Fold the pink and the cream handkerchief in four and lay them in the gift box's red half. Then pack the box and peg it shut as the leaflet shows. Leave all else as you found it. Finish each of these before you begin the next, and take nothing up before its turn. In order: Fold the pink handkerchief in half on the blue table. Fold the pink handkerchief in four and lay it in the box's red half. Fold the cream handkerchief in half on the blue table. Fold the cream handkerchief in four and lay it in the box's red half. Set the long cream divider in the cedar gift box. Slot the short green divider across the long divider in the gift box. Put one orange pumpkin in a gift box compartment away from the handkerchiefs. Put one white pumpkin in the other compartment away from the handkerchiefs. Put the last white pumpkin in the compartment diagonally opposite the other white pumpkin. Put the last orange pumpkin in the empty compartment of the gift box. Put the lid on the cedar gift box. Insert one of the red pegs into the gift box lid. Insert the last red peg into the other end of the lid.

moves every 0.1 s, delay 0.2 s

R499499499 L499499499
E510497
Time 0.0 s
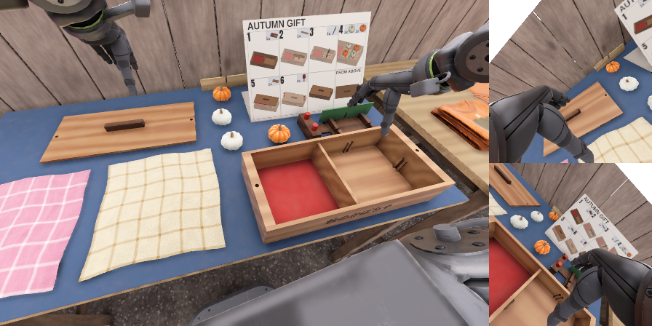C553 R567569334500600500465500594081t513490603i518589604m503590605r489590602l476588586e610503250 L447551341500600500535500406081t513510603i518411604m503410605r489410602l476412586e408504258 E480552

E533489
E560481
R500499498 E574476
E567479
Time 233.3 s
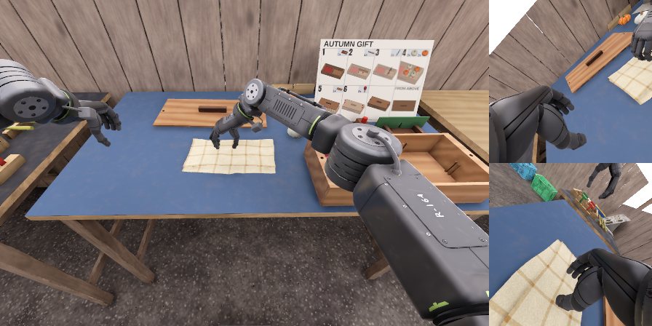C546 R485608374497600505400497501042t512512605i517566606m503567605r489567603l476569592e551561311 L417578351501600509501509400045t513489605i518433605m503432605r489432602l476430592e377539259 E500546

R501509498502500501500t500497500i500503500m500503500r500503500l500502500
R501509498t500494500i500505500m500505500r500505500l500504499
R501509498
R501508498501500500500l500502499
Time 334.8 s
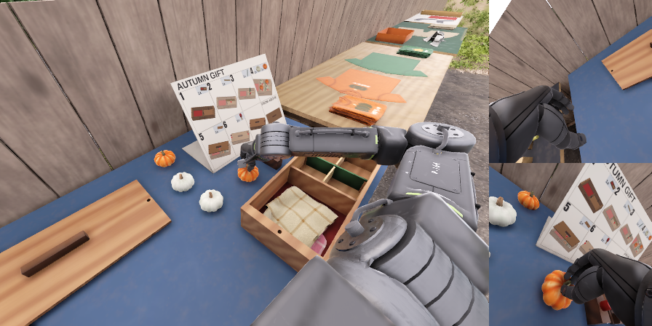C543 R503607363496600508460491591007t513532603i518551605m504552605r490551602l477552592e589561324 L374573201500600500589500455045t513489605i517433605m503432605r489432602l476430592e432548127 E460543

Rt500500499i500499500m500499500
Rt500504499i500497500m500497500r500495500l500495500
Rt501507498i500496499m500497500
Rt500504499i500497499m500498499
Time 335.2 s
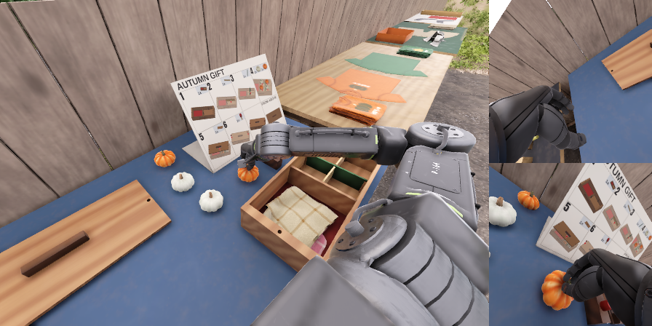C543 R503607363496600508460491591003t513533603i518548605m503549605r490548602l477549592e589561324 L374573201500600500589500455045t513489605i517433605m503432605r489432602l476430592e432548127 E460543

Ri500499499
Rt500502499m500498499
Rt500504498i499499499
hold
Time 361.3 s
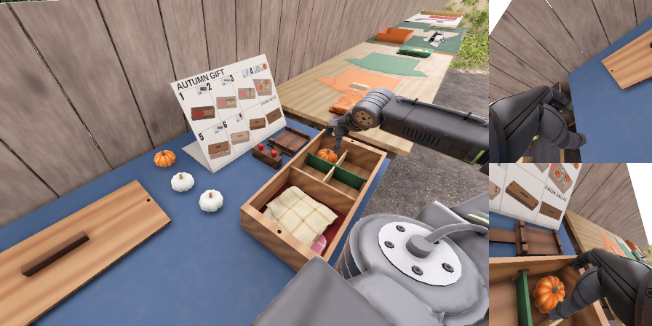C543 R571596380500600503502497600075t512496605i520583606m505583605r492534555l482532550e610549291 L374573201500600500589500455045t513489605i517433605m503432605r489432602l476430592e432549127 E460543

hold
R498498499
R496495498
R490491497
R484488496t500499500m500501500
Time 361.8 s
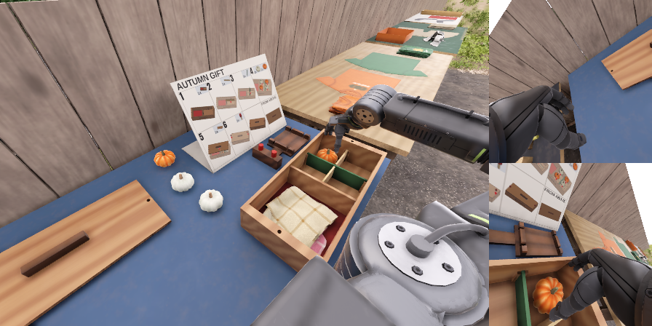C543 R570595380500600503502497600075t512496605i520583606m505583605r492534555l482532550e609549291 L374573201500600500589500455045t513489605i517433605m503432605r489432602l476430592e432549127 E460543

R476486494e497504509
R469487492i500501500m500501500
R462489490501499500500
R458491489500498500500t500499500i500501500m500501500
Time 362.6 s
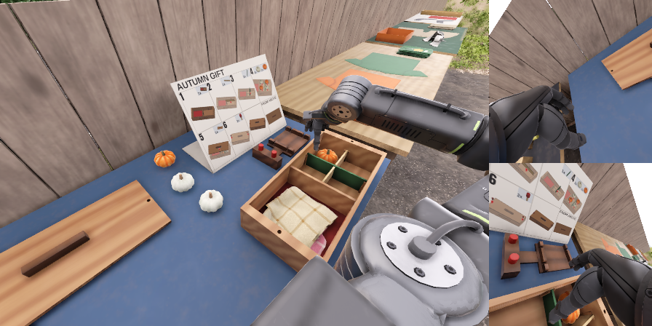C543 R547589375500600504500496600079t512494604i520585606m505585606r492534555l482532550e606550301 L374574201500600500589500455045t513489605i517433605m503432605r489432602l476430592e432549127 E460543

R450500483500497500500
R452500482500497500500t500499500i500501500m500502500
R462499484m500501500
R471499487500498501500
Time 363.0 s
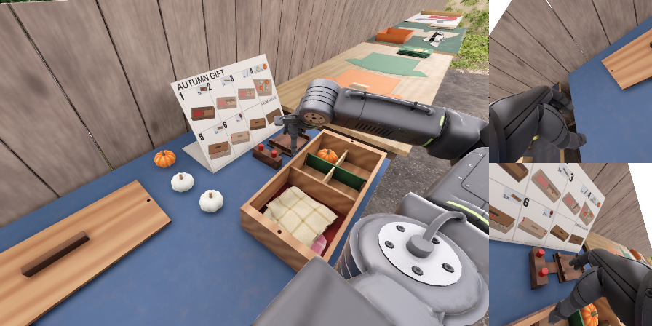C543 R530589369501600504496496600081t512493604i520586605m505587606r492534555l482532550e599551312 L374574201500600500589500455045t513489605i517433605m503432605r489432602l476430592e432549127 E460543

R478500489499498501500
R480500490e490490512
R481500490t501499500i500502500m500501500e489484511
R479501489500499500500e485475512
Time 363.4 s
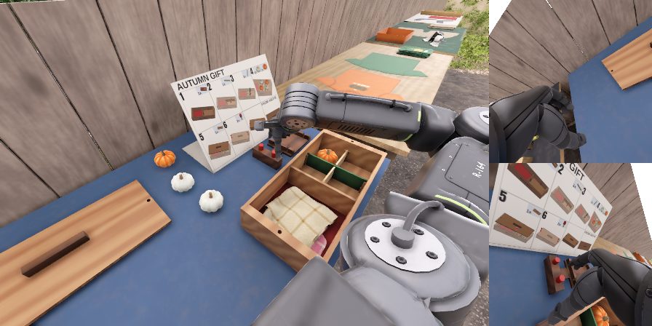C543 R520588365500600504494496600081t512492604i520586605m505587606r492534555l482532550e595549317 L375574201500600500589500455045t513489605i517433605m503432605r489432602l476430592e432549127 E460543

R476500487500498500500e483473513
R473500485e480465513
R469500482500497500500t500499500i500501500m500501500e472453513
R465500478500497500500e461438510
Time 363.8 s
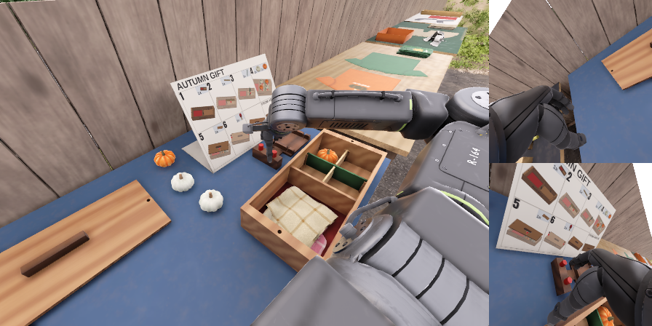C543 R512588360500600504493496600081t513491604i520587605m505588606r492534555l482532550e590540321 L374573201500600500589500455045t513489605i517433605m503432605r489432602l476430592e432549127 E460543

R459500474500496501500i500501500m500501500e449431508
R457500470500496501500t500499500e440434505
R456501469e439449505
R457503469499497500500
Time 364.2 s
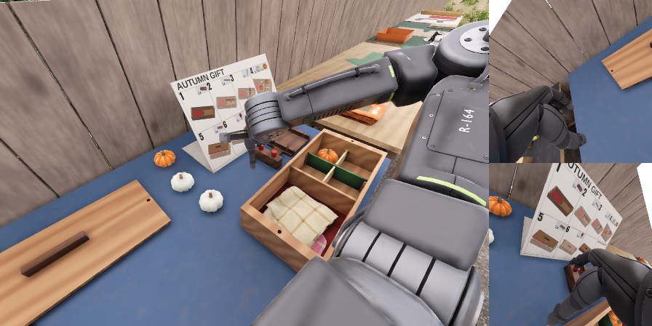C543 R500588353500600504490496599081t513490603i520589605m505589606r492534555l482532550e573518324 L374573201500600500589500455045t513489605i517433605m503432605r489432602l476430592e432549127 E460543

R459506470499497501500e445482509
R461509472499497501500e447490510
R466514475e449496509
R473522480
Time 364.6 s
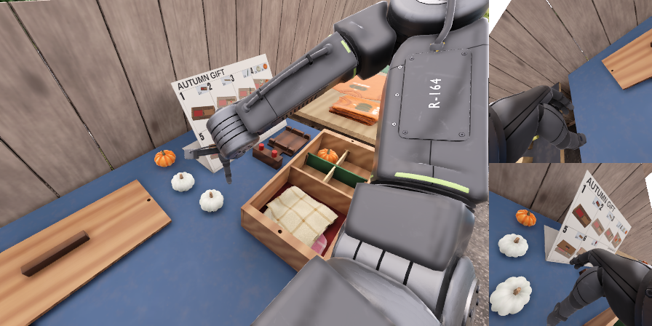C543 R485590343500600504486496599081t513490603i520589605m505589606r492534555l482532550e553508328 L375573201500600500589500455045t513489605i517433605m503432605r489432602l476430592e432549127 E460543

R482527486
R490527492
R496523496
R499517499
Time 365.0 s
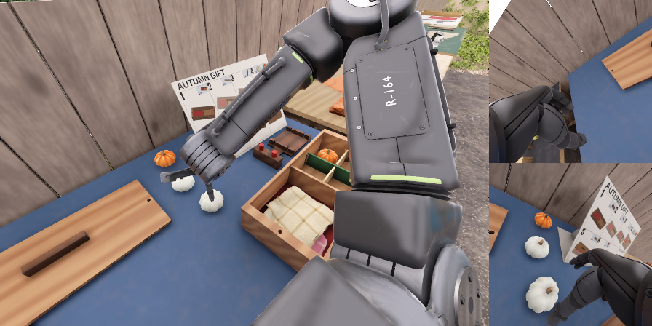C543 R477599337500600504486496599081t513490603i520589605m505589606r492534555l482532550e538510331 L374574201500600500589500455045t513489605i517433605m503432605r489432602l476430592e432549127 E460543

R501511499
hold
hold
hold
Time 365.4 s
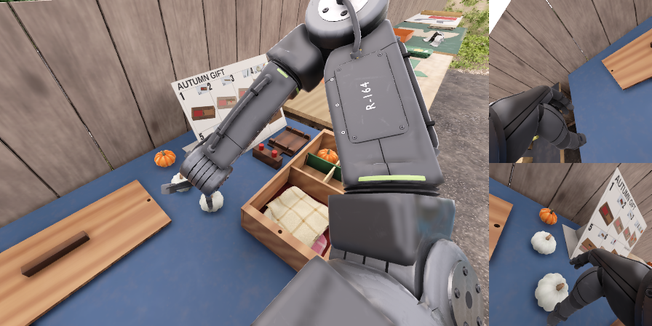C543 R477604336500600503486497599081t513490603i520589605m505589606r492534555l482532550e535513332 L375573200500600500589500455045t513489605i517433605m503432605r489432602l476430592e432549127 E460543

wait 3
R502500501
hold
hold
R501499500
hold
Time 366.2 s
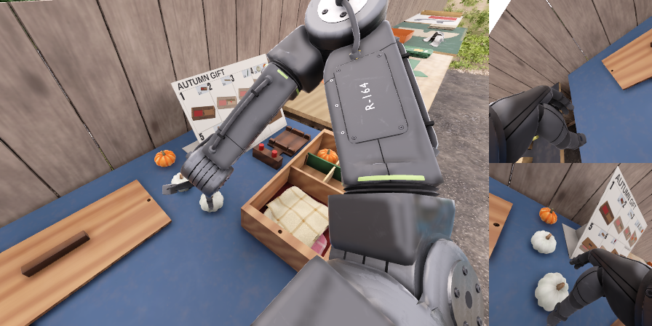C543 R477604337500600503486497599081t513490603i520589605m505589606r492534555l482532550e535513333 L375573201500600500589500455045t513489605i517433605m503432605r489432602l476430592e432549127 E460543

hold
R501502499
R501504499
R501507498
R501510498
R501512498
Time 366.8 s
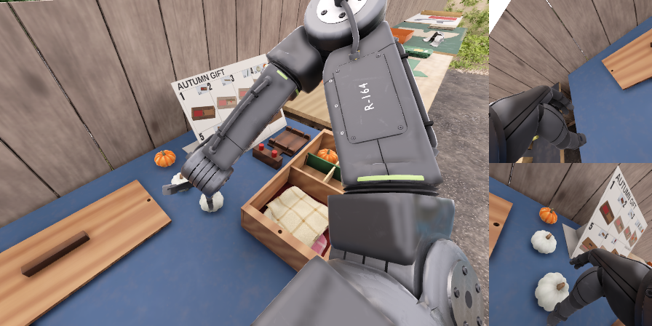C543 R477605336499600504486496599081t513490603i520589605m505589606r492534555l482532550e534513333 L375574201500600500589500455045t513489605i517433605m503432605r489432602l476430592e432549127 E460543

R501514498
R501514498
R501514499
R501512500e495511505
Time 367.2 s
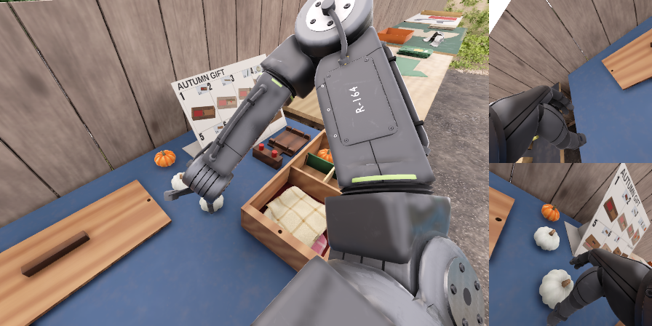C543 R477609336500600503486497599081t513490603i520589605m505589606r492534555l482532550e531516334 L375574201500600500589500455045t513489605i517433605m503432605r489432602l476430592e432549127 E460543

R501510500e497511505
R501507500e498509504
R501505499e498506503
hold
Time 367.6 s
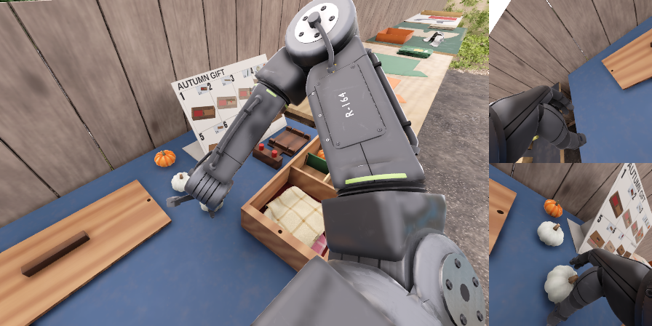C543 R477614336500600504486496599081t513490603i520589605m505589606r492534555l482532550e530520336 L375573201500600500589500455045t513489605i517433605m503432605r489432602l476430592e432549127 E460543

R501501500
R501500500
hold
hold
Rt500503501i500499500
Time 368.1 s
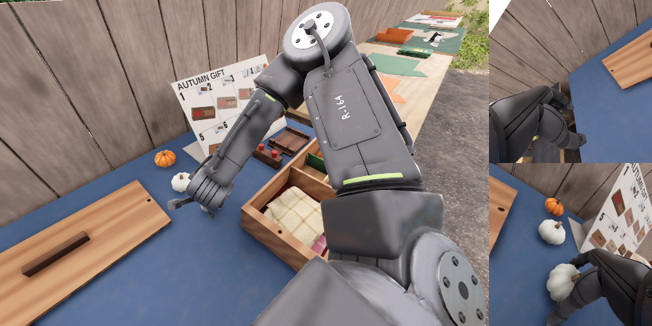C543 R477615336499600503486496599081t513491604i520588605m505589606r492534555l482532550e530521337 L375574201500600500589500455045t513489605i517433605m503432605r489432602l476430592e432549127 E460543

Rt500508502i499497501m500497500r500500499l500501499
Rt500502501i500498501m500498500r500499500l500501500
Rt500504501i500497501
Rt500507501i500494501m500496500r500500499l500500499
Rt499501500i500498500r499500500l500499500
Rt500503501i500502500m500499500
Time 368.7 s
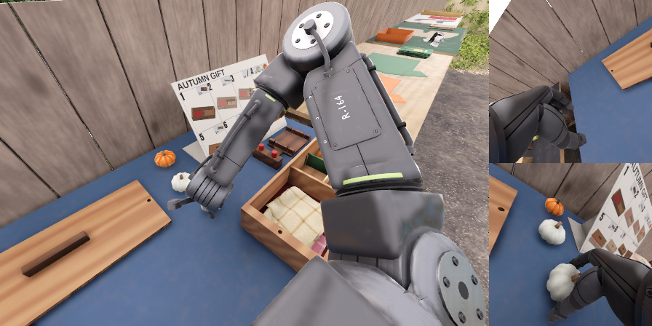C543 R477615336499600503486496599076t513496605i520583606m505586606r492533555l482533550e530521337 L375574201500600500589500455045t513489605i517433605m503432605r489432602l476430592e432549127 E460543

Rt500507501i500502500m500498500r500500499l500500499
Rt500515501i500497500m500494500r500500497l501500498
hold
Ri500495501l501501498
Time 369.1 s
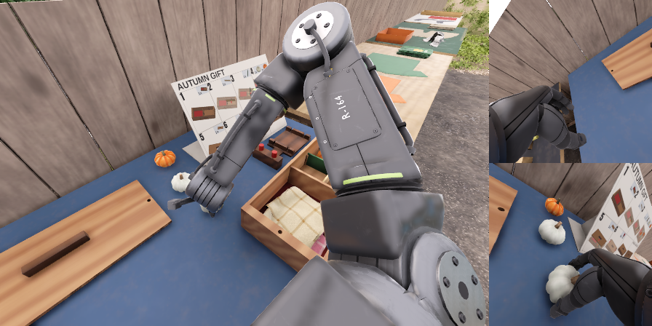C543 R477615336499600503486496599067t513503606i520582606m505582606r492534554l482533549e530521337 L375574201500600500589500455045t513489605i517433605m503432605r489432602l476430592e432549127 E460543

Rt501511500i499495501m500497500r500500498l501500498
Rr500500498
Ri499495500r500500498l500500498
Ri500495500r500500498l500500498
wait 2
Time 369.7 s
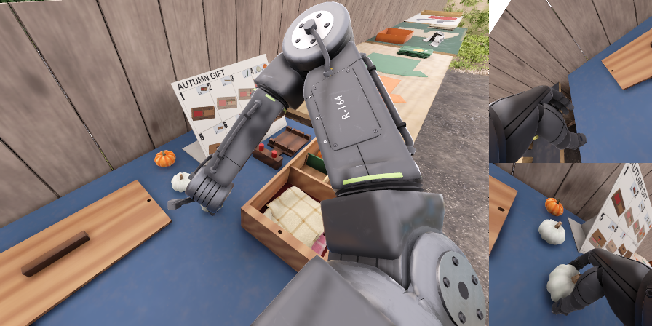C543 R477615336499600504486496599064t512503606i520581607m505579606r492533550l483533545e530521337 L375574201500600500589500455045t513489605i517433605m503432605r489432602l476430592e432549127 E460543

Rr500501498l500501499
hold
hold
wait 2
R501497500t502512500i499495500r500501499l500501499
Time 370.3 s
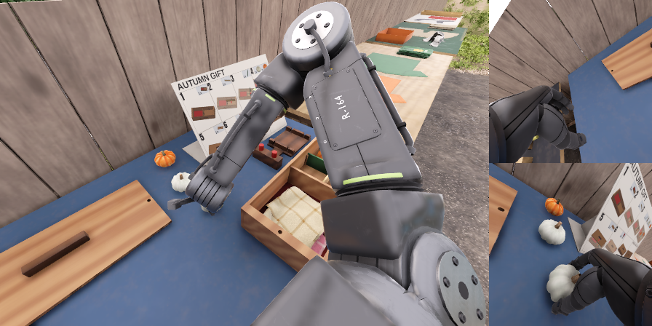C543 R477615336499600504486496599064t512503606i520581607m505579606r492534548l482534544e530521337 L375574201500600500589500455045t513489605i517433605m503432605r489432602l476430592e432549127 E460543

R501494500
R501488500
R501482500
R502476500t501513500i500496500r499501500
R503470500
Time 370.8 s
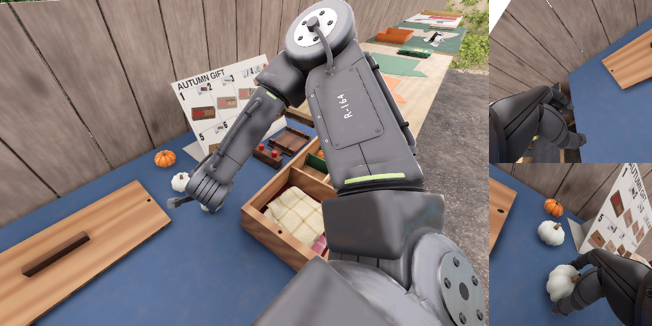C543 R477612336499600504485496599064t513503606i519580607m505579606r492535547l482535543e531519336 L375574201500600500589500455045t513489605i517433605m503432605r489432602l476430592e432549127 E460543

R504464501
R506460502
R511457504500501500500
R518458508500502500500
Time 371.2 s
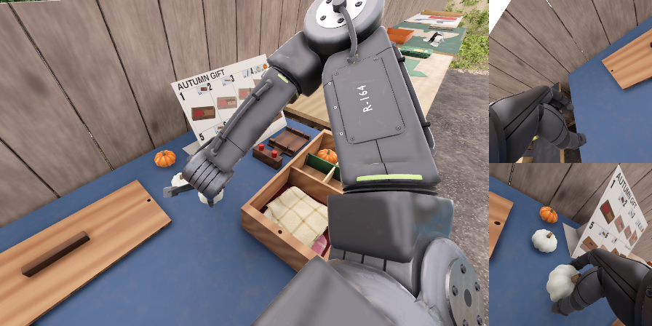C543 R478600336499600504486496599064t513503605i520580607m505579606r491536547l482535543e539512332 L375574200500600500589500455045t513489605i517433605m503432605r489432602l476430592e432549127 E460543

R528465513
R538475518500502500500e554496482
R546484521500503499500e554497478
R549490523e553500476
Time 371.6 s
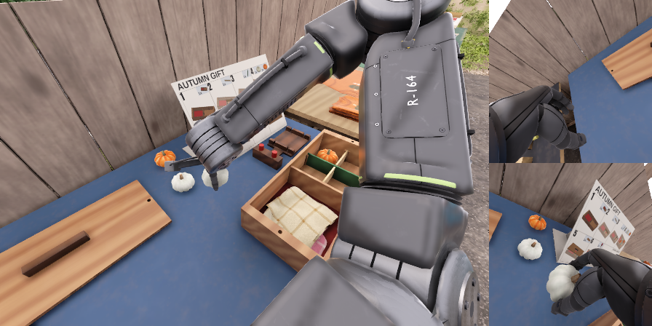C543 R484588340499600503487496599064t513503605i520580607m505579606r491536547l482535543e556508327 L375574201500600500589500455045t513489605i517433605m503432605r489432602l476430592e432549127 E460543

R550494523501503499500e555512479
R550497523501503500500e557523480
R551499522e555529478
R550500522500503499500e549524475
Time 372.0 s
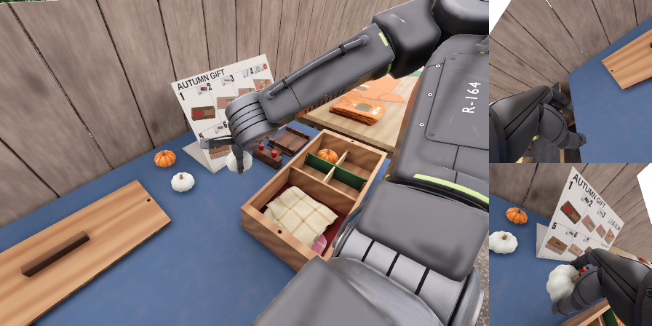C543 R503585348499600504491496600064t513503605i520580607m505579606r491536547l482535543e576512319 L374574200500600500589500455045t513489605i517433605m503432605r489432602l476430592e432549127 E460543

R551500521e539512468
R551500519500503499500e532504464
R553499517501503499500
R554499516501503499500
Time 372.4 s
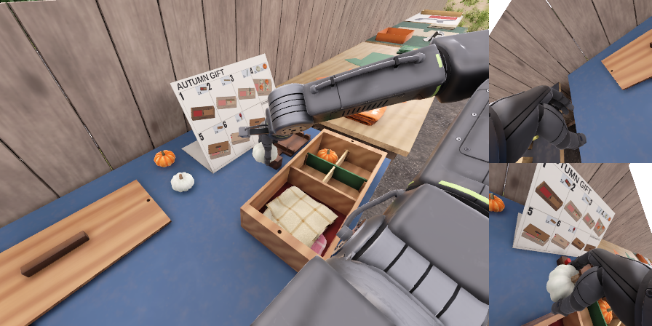C543 R518585355499600503493497600064t513503605i520581607m505579606r491536547l482535543e591518308 L374573201500600500589500455045t513489605i517433605m503432605r489432602l476430592e432549127 E460543

R555499514501503499500
R555499512500503499500
R555499509500503499500
R555499507500503500500
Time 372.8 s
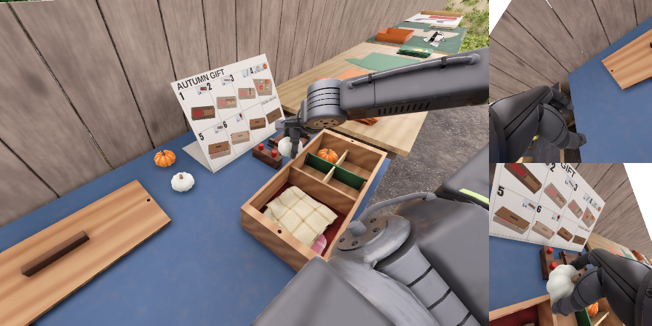C543 R536585361499600504496496600064t513503605i520581607m505579606r491536547l482535543e597514294 L374573201500600500589500455045t513489605i517433605m503432605r489432602l476430592e432549127 E460543

R555499505500503500500
R555499503500503499500e510502469
R555500502500503499500e510505472
R554501501500503499500
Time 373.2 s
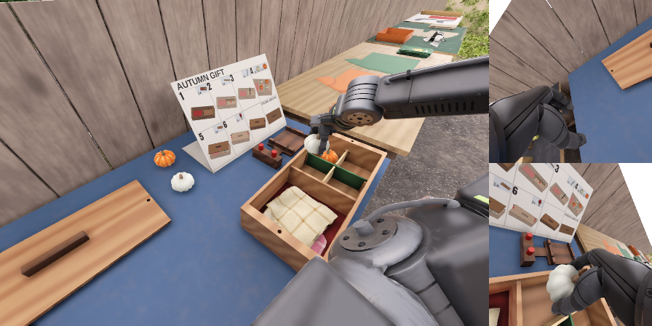C543 R556585363499600503499497600064t513503605i520581607m505579606r491536547l482535543e599511282 L374573201500600500589500455045t513489605i517433605m503432605r489432602l476430592e432549127 E460543

R552502501
R550503501
R546508502
R540514501500501500500
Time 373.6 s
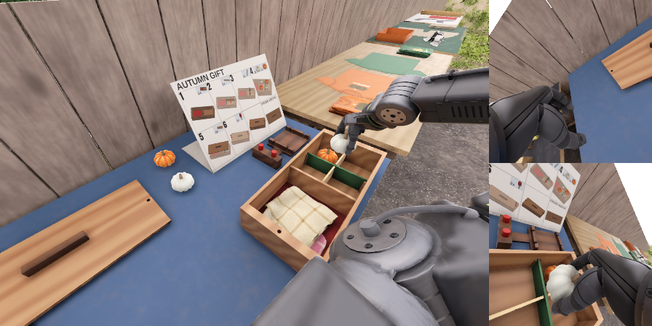C543 R576585363500600503502497600064t513503605i520581607m505579606r491536547l482535543e601513275 L374573201500600500589500455045t513489605i517433605m503432605r489432602l476430592e432549127 E460543

R529521501
R519526501
R509526501
R504522500
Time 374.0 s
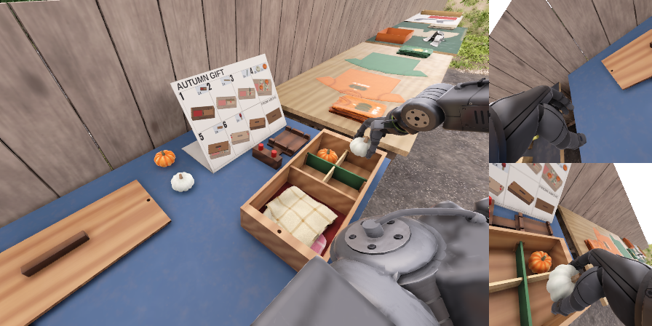C543 R587591364499600503502497600064t513503605i520581607m505579606r491536547l482535543e603516274 L374573201500600500589500455045t513489605i517433605m503432605r489432602l476430592e432549127 E460543

R501516500t500514500i500496500m500497500
R500510499
R500505500
hold
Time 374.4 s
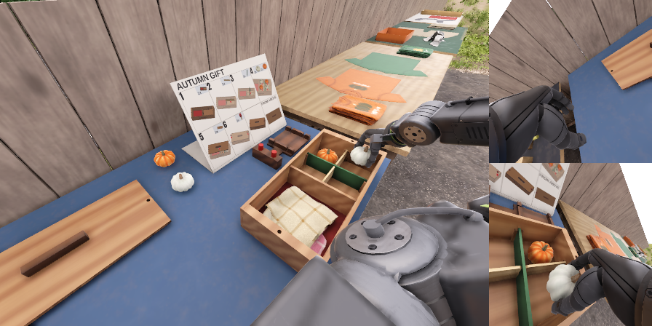C543 R589598364500600503502497600064t513503605i520581607m505579606r491536547l482535543e604518276 L374573201500600500589500455045t513489605i517433605m503432605r489432602l476430592e432549127 E460543

hold
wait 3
R499499499
R498500499
Rt502514500i499496500
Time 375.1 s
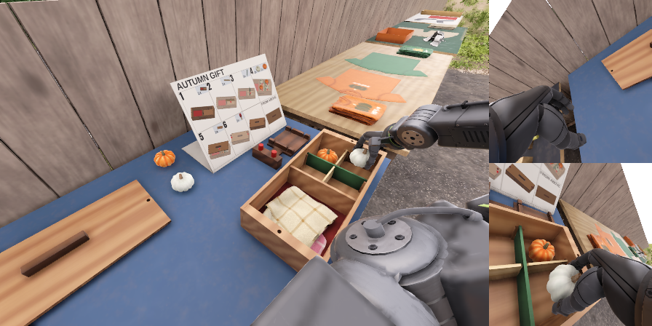C543 R589599364500600503502497600064t512503605i520581607m505579606r491536547l482535543e604518277 L374573201500600500589500455045t513489605i517433605m503432605r489432602l476430592e432549127 E460543

hold
hold
hold
R500501500
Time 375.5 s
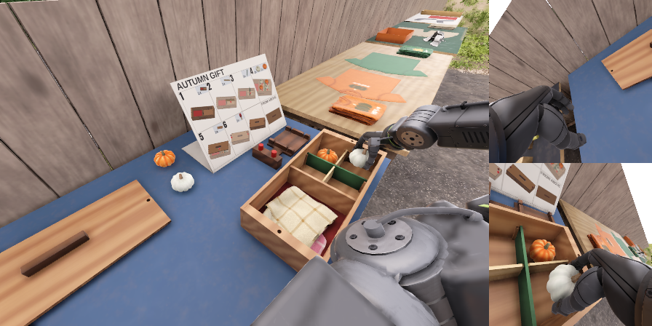C543 R589599364500600503502497600064t513503605i520581607m505579606r491536547l482535543e604519277 L374573201500600500589500455045t513489605i517433605m503432605r489432602l476430592e432549127 E460543

R500504500
R500506500
R500506500
R500506500
R500506500
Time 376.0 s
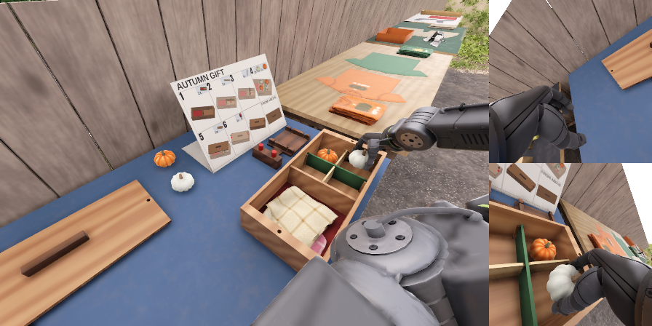C543 R589601364500600503502497600064t513503605i520581607m505579606r491536547l482535543e605520277 L374573201500600500589500455045t513489605i517433605m503432605r489432602l476430592e432549127 E460543

R499507500
R499507500
R499507500
R500506500
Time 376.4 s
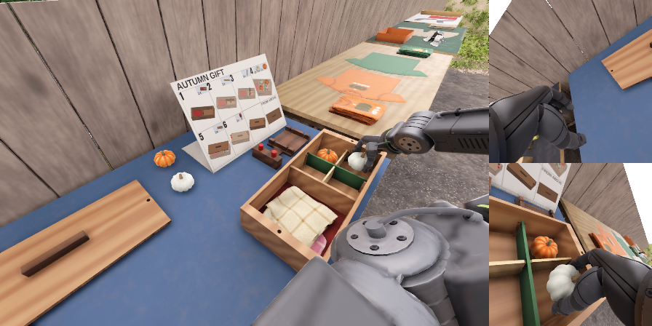C543 R589604364500600503502497600064t513503605i520581607m505579606r491536547l482535543e606521278 L374573201500600500589500455045t513489605i517433605m503432605r489432602l476430592e432549127 E460543

R500506500
R500506500
R500507500
R500507500
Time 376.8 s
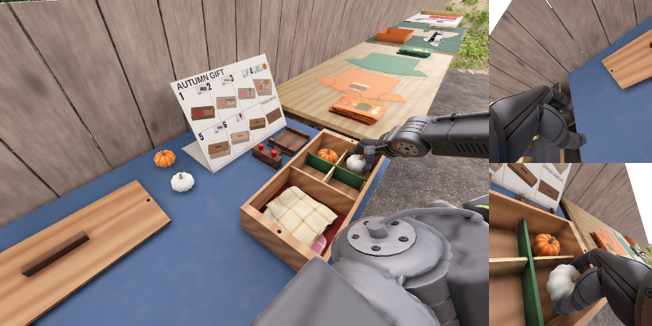C543 R589606364500600503502497600064t513503605i520581607m505579606r491536547l482535543e606523279 L374573201500600500589500455045t513489605i517433605m503432605r489432602l476430592e432549127 E460543

R499507500
R499506500
R500505500
R500505500i500497500
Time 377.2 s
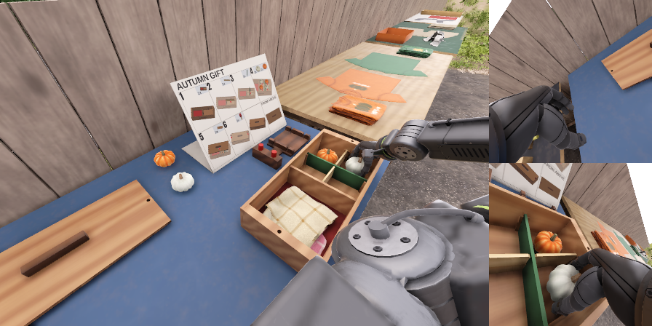C543 R589609364500600503502497600064t513503605i520581607m505579606r491536547l482535543e607525279 L374573201500600500589500455045t513489605i517433605m503432605r489432602l476430592e432549127 E460543

R500505500
R500505500
R500504500
R500503500
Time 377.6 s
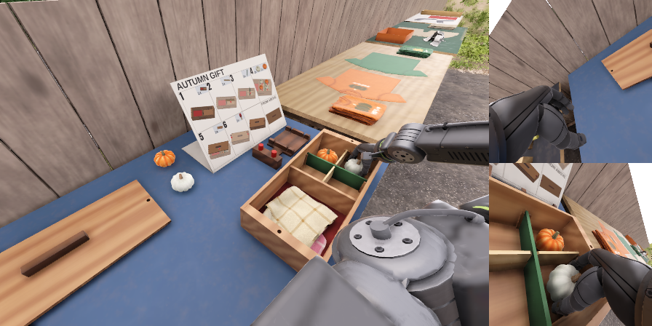C543 R589611364500600503502497600064t513503605i520581607m505579606r491536547l482535543e607527280 L374573201500600500589500455045t513489605i517433605m503432605r489432602l476430592e432549127 E460543

R499503499
R499503499
hold
R500502500
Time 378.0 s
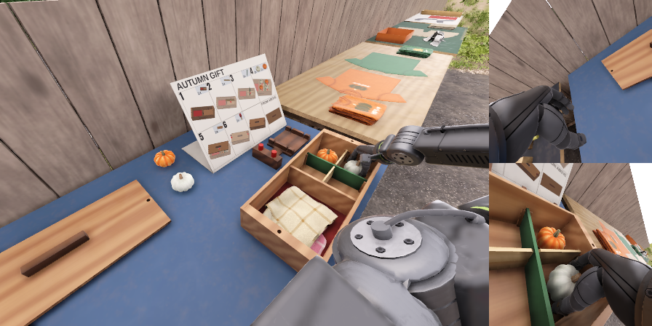C543 R589612364500600503502497600064t513503605i520581607m505579606r491536547l482535543e608528280 L374573201500600500589500455045t513489605i517433605m503432605r489432602l476430592e432549127 E460543

R500502500
R500502500
hold
R500500500
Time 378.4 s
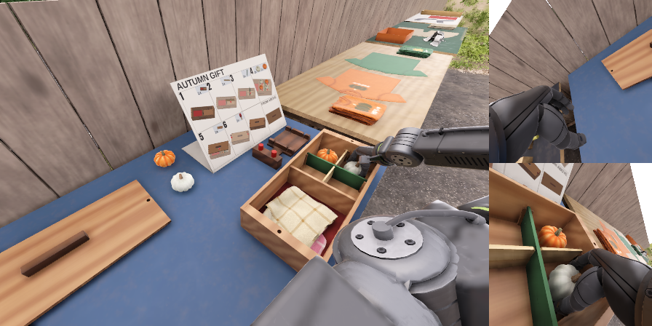C543 R589613364500600503502497600064t513503605i520581607m505579606r491536547l482535543e608528280 L374573201500600500589500455045t513489605i517433605m503432605r489432602l476430592e432549127 E460543

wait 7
Rt500513500i500498500
Rt500506500m500499500
Rt500499500i500501500m500501500
hold
Rm500501500
R500499500i500501500
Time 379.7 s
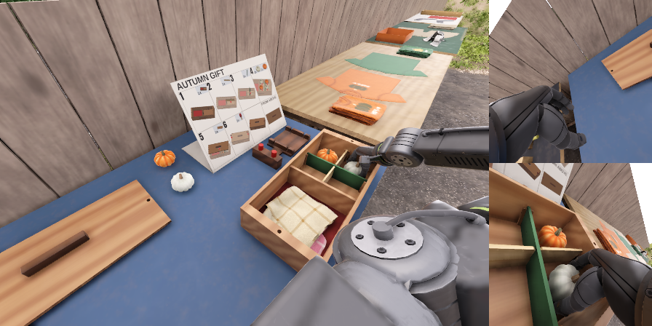C543 R589613364500600503502497600066t513502605i520582607m505580606r491536547l482535543e608528280 L374573201500600500589500455045t513489605i517433605m503432605r489432602l476430592e432549127 E460543

R500497500
R500495500
R499492500
R499489500i500499500
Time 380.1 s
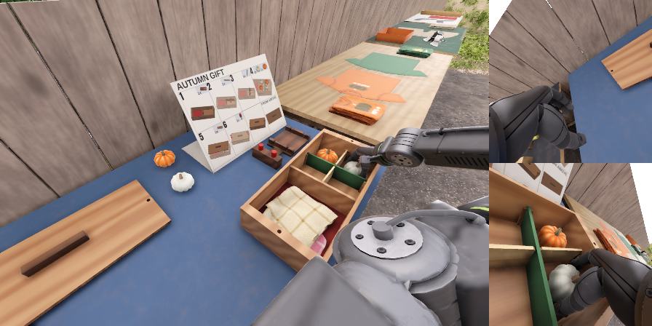C543 R589612364500600503502497600067t513502605i520583606m505580606r491536547l482535543e608528280 L374573201500600500589500455045t513489605i517433605m503432605r489432602l476430592e432549127 E460543

R500486500i500498501
R499482500t500498500i500497500m500501500r500500501l500500501
R500479500t500495500i500501499m500503500r500500503l500499503
R499474500i500502499r500499503
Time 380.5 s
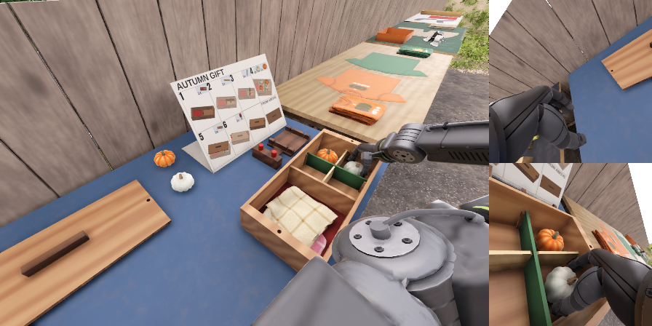C543 R589608364500600503502497600066t513502605i520580607m505581606r491536547l482535543e606524279 L374573201500600500589500455045t513489605i517433605m503432605r489432602l476430592e432549127 E460543

R499469500t500496499i500504499r500498505l501498504
R499473500t500498499r500499504l500500503
Rt500498499r500500503
Rr500500502l500500501
